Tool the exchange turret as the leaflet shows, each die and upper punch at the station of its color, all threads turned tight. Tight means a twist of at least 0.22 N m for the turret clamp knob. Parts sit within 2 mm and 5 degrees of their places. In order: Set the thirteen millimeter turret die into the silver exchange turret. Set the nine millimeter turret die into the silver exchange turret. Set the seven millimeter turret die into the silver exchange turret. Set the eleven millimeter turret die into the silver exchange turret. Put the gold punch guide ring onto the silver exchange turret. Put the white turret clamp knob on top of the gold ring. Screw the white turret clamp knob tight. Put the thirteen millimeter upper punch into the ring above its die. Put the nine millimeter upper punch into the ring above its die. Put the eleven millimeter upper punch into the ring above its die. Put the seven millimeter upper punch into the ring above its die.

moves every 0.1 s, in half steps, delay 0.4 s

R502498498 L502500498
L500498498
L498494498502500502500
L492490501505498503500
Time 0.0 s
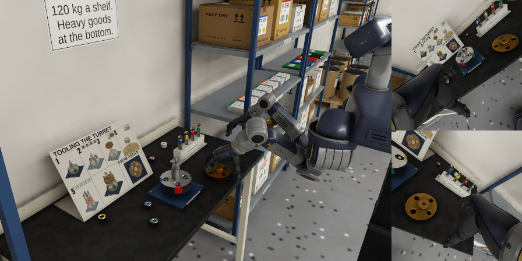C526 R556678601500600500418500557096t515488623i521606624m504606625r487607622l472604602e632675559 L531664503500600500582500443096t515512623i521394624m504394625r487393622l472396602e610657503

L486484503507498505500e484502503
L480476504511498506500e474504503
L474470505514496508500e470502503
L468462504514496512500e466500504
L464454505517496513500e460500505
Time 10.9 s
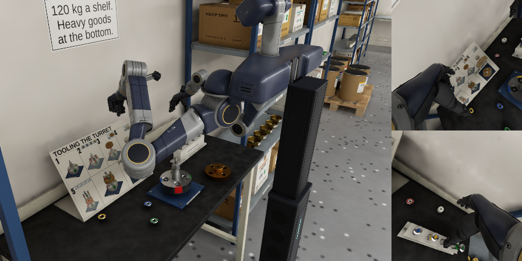C526 R483664640500600500418500557096t515488623i521606624m504606625r487607622l472604602e559661598 L438625527500600500564500423068t515511623i515398625m506456574r490460566l479461560e465618444

L474590470500528502500t500494500e547546489
L474590468500530500500t500494499i501508499m500500499r500500499l500499499e538540497
L474592470500532500500t500500499i500502500m500500499r499500500l500499500e529534503
L474592470500532502500t500497500i500501500m500500501r499500500e521526506
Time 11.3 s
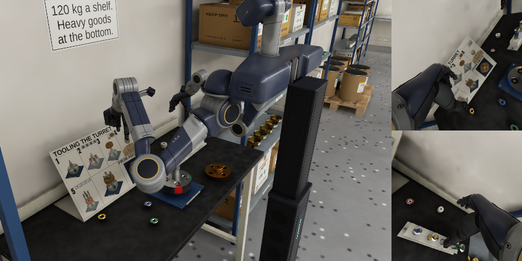C526 R482664640500600500418500557096t515488623i521606624m504606625r487607622l472604602e559661598 L433639522501600500553499415043t515495625i515417626m506456574r490460566l479461560e473629441

L474590468500532502500m500500501r500500501
L474590470500532502500
L474592470500532500500
L474590470500532500500
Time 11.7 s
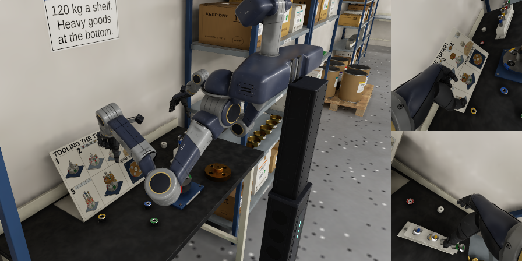C526 R483664640500600500418500557096t515488623i521606624m504606625r487607622l472604602e559661598 L427659516501600500533500405033t515488624i516423625m506456574r490460566l479461559e482638440

L475590472500530502500
L475592472498528502500e472496525
L479588473498526502500e466492527
L482578479500522502500
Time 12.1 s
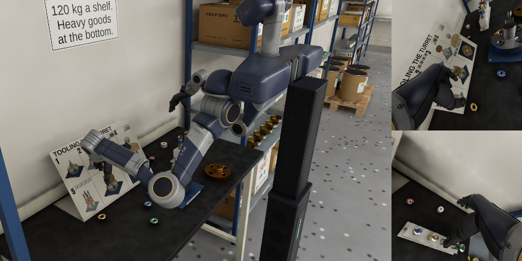C526 R482664640500600500418500557096t515488623i521606624m504606625r487607622l472604602e559661598 L420682508501600500506500400032t515486625i515421625m506456575r490460566l479460560e483643444

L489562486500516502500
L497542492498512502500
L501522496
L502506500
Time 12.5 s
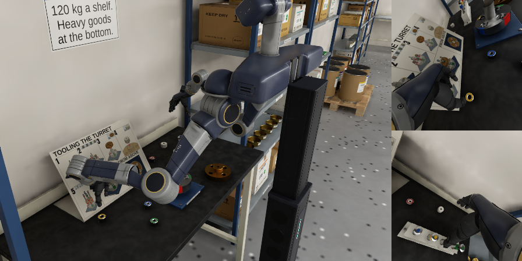C526 R482664640500600500418500557096t515488623i521606624m504606625r487607622l472604602e559661598 L414702502501600500485500401032t515486625i515421625m506456575r490460566l479460560e476642450

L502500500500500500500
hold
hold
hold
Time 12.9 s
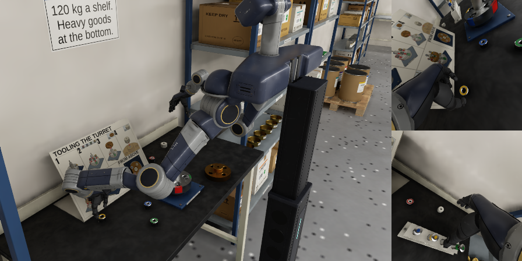C526 R482664640500600500418500557096t515488623i521606624m504606625r487607622l472604602e559661598 L413710501500600500478500402032t515486625i515421625m506456575r490460566l479460560e474642453

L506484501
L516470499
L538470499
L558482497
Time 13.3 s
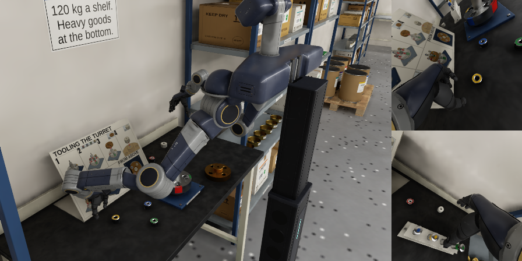C526 R482664640500600500418500557096t515488623i521606624m504606625r487607622l472604602e559661598 L413711501500600500478500402032t515486625i515421625m506456575r490460566l479460560e474642454

L560502497e546522475
L549518499
L529524501
L512520500
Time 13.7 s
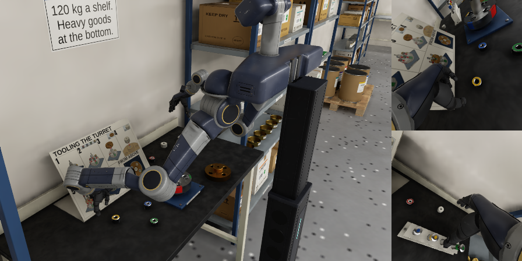C526 R482664640500600500418500557096t515488623i521606624m504606625r487607622l472604602e559661598 L416706501500600500478500402032t515486625i515421625m506456575r490460566l479460560e478644450

L504512499
hold
hold
hold
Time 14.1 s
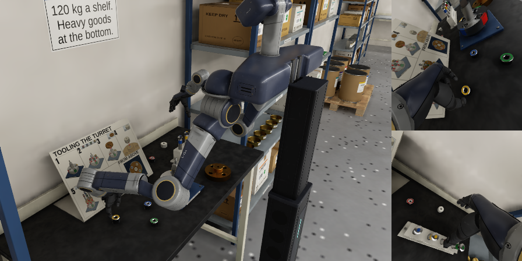C526 R483664640500600500418500557096t515488623i521606624m504606625r487607622l472604602e559661598 L426709500500600500478500402032t515486625i515421625m506456575r490460566l479460560e487648447

L506508499t500496500i500504500
L506520499t500495500i500505500
L506526499t500495500i500505500
L504524499t500495500i500505500
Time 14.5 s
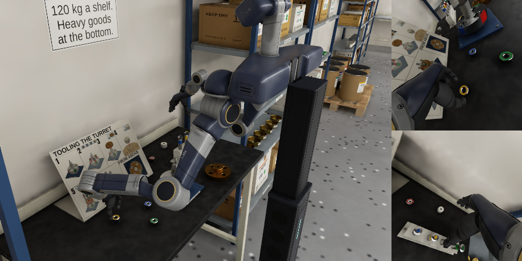C526 R482664640500600500418500557096t515488623i521606624m504606625r487607622l472604602e559661598 L426711500500600500478500402032t515486625i515421625m506456575r490460566l479460560e487649447

L502518500500500502500t500495500i500505500
L502510500t500496500i500505500
L504504499t500495500i500505500
L504500501500502500500t500495500i500505500
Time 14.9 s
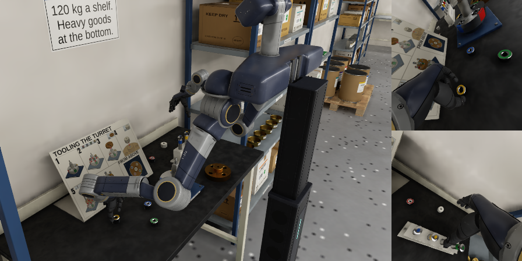C526 R482664640500600500418500557096t515488623i521606624m504606625r487607622l472604602e559661598 L427715500500600500478500402025t515481625i515426626m506456575r490460566l479460560e487650449

Lt500495500i500505500
Lt499500500i500506500
L502498500t500494498i500506498m500500499r500500499l500500499
L502498500500502500500t500487496i501511496m500500497r500500497l500500497
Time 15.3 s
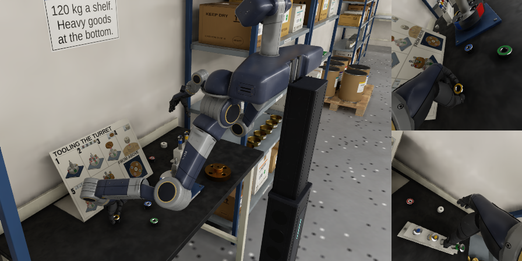C526 R482664640500600500418500557096t515488623i521606624m504606625r487607622l472604602e559661598 L427718500500600500478500402018t516477625i516431626m506456575r490460566l479460560e488650449

Lt501481495i502514495
L502496500500502500500m500500497r500500497l501500497
L502488502500502500500t502484496i502515496m500500497r500500497l501499498
L505476507500504500500m500500497r500500497l501499498
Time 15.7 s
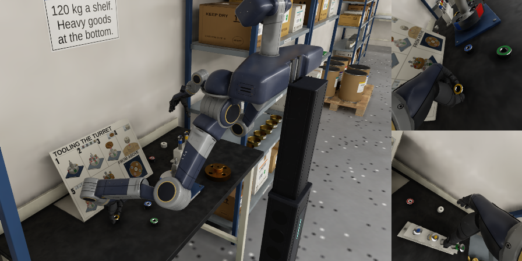C526 R482664640500600500418500557096t515488623i521606624m504606625r487607622l472604602e559661598 L427718500500600500477500403014t515475625i515435626m506456574r490460566l479460559e487650449

L511466528500510502500m500500497r500500497l500500498
L518460552500516502500e480488504
L526460575500522500500m500500497r500499497l500500498
L531464592500526498500
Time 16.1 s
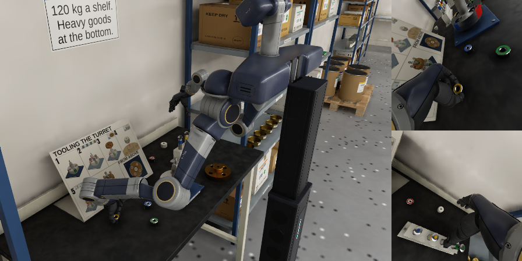C526 R482664640500600500418500557096t515488623i521606624m504606625r487607622l472604602e559661598 L427716500500600500475500403013t515473624i515434625m506456570r490460562l479460556e487650449

L535468601500530500500m500500497r500499498l500499498
L537472601500532500500e453486545
L546474597500532500500m500499497r499499498l500499498e456486547
L555474591502532500500e462490548
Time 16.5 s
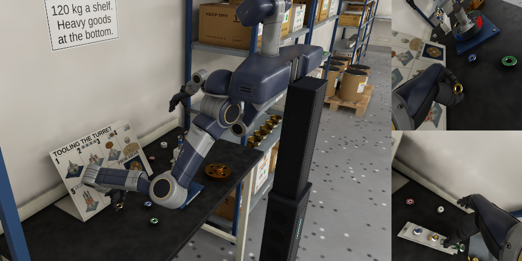C526 R482664640500600500418500557096t515488623i521606624m504606625r487607622l472604602e559661598 L431709513500600500462500407013t515473624i515434625m506456567r490459559l479460553e481648452

L566474583502534500500e470492546
L575474578500534500500e476494547
L584474568500532500500e482496544
L590474559500532500500e487498539
